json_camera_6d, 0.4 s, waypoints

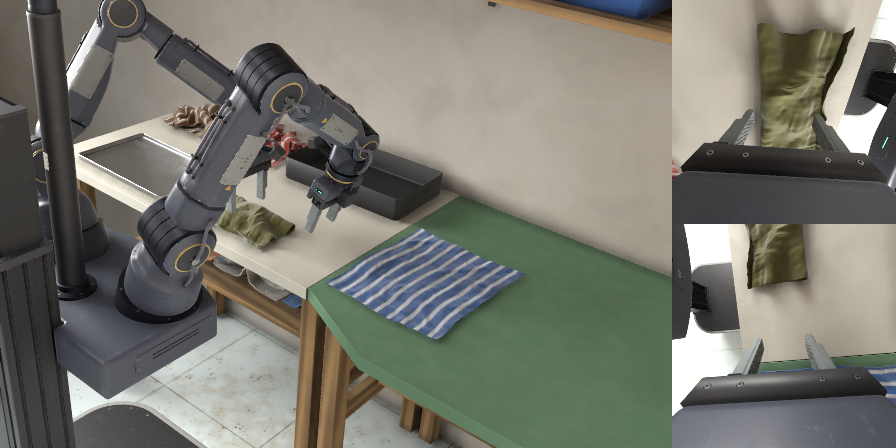R -31 -8 1699, -32 71 63, 63 -34 70, 60. L -204 -54 1848, -7 87 49, -63 34 -69, 84. Base. Camera 919, 7 -87 -49
{"right": {"position": [-0.031, -0.008, 1.699], "rotation": [-0.706, -0.621, 0.339, 0.633, -0.339, 0.696], "gripper": 0.060}, "left": {"position": [-0.204, -0.054, 1.848], "rotation": [0.771, 0.356, -0.527, -0.633, 0.343, -0.694], "gripper": 0.084}, "base": [0.000, 0.000, 0.000]}

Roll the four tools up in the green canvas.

{"right": {"position": [-0.029, -0.008, 1.698], "rotation": [-0.703, -0.630, 0.330, 0.634, -0.344, 0.693], "gripper": 0.060}, "left": {"position": [-0.201, -0.053, 1.849], "rotation": [0.772, 0.355, -0.528, -0.633, 0.344, -0.693], "gripper": 0.084}, "base": [0.000, 0.000, 0.000]}
